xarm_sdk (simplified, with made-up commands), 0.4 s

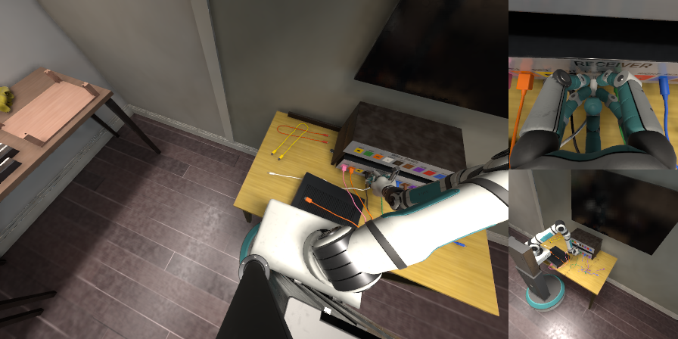R 532 -251 812, 69 5 -72, -55 -62 -56, 20, tips 0 -22 147, 21 -7 147, 6 10 144, 12 -17 93, -8 -6 144. Base. Camera -3 208 1638, 39 16 -91, 37 -93 0
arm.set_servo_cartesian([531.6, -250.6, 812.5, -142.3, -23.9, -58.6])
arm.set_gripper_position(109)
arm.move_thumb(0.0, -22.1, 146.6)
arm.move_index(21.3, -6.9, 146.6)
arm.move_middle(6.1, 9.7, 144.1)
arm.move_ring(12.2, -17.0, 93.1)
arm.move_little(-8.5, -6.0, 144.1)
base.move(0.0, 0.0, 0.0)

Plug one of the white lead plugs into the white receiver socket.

arm.set_servo_cartesian([536.7, -251.3, 813.0, -142.1, -24.1, -58.6])
arm.set_gripper_position(29)
arm.move_thumb(0.0, -21.7, 146.8)
arm.move_index(21.3, -6.5, 146.7)
arm.move_middle(-2.6, -2.4, 134.9)
arm.move_ring(12.0, -16.7, 93.6)
arm.move_little(4.7, 2.3, 134.1)
base.move(0.1, 0.0, 0.0)
